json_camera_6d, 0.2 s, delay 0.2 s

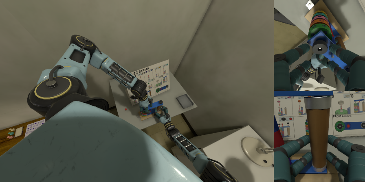R 179 141 755, -34 -71 61, 94 -29 19, 25, tips 19 -22 130, 19 20 130, -19 19 129, -19 -20 130. L 75 118 636, 30 60 74, 37 -79 49, 34, tips 18 25 131, 19 -25 131, -19 -25 131, -19 25 131. Base. Head 39 58. Camera 786, 0 -53 -85
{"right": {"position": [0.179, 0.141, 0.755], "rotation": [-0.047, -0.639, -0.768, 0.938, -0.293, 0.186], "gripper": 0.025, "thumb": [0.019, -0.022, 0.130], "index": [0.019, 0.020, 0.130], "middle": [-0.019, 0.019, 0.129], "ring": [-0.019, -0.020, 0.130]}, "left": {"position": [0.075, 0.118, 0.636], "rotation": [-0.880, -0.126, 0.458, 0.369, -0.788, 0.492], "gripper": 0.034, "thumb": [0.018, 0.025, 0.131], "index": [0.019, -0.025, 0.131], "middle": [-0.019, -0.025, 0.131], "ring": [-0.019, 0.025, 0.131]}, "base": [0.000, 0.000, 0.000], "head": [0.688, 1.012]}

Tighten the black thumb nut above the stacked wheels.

{"right": {"position": [0.178, 0.141, 0.755], "rotation": [-0.047, -0.635, -0.771, 0.938, -0.293, 0.185], "gripper": 0.010, "thumb": [0.019, -0.005, 0.125], "index": [0.019, -0.011, 0.113], "middle": [-0.019, -0.007, 0.117], "ring": [-0.019, 0.009, 0.116]}, "left": {"position": [0.074, 0.104, 0.645], "rotation": [-0.732, 0.680, -0.039, -0.633, -0.658, 0.407], "gripper": 0.034, "thumb": [0.019, 0.025, 0.131], "index": [0.019, -0.026, 0.131], "middle": [-0.019, -0.024, 0.131], "ring": [-0.019, 0.025, 0.131]}, "base": [0.000, 0.000, 0.000], "head": [0.685, 1.012]}
